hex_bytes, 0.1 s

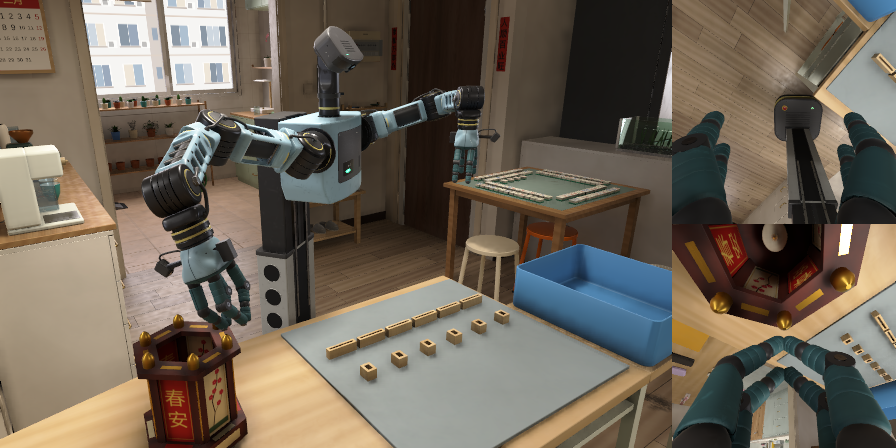R -170 389 702, 36 93 -10, 25 0 97, 0, tips 19 -5 131, 19 5 130, -19 6 132, -19 -6 132. L 378 328 1443, 0 100 0, -37 0 -93, 112, tips 19 66 131, 19 -66 131, -19 -66 131, -19 66 131. Base. Camera 620, 0 32 95, 100 1 0

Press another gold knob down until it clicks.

81976A7F688A803962FFF8028157EF8007EB7F78007F27F58008137F5800800800800800800000800800800800800800800800800800800800800800800
